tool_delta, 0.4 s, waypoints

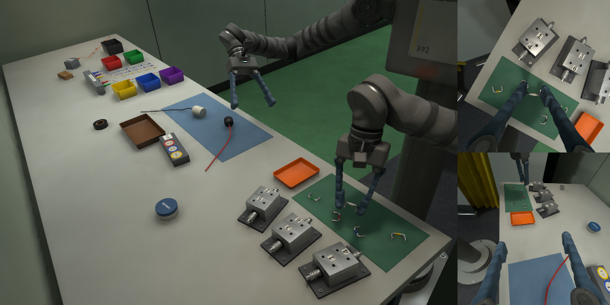R 22 506 938, 19 61 -77, -86 -27 -43, 124. L 218 579 541, -13 97 -19, -83 0 56, 31. Camera 667, -7 59 80, 99 11 0

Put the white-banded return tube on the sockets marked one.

R500500500 L598489518491503534469
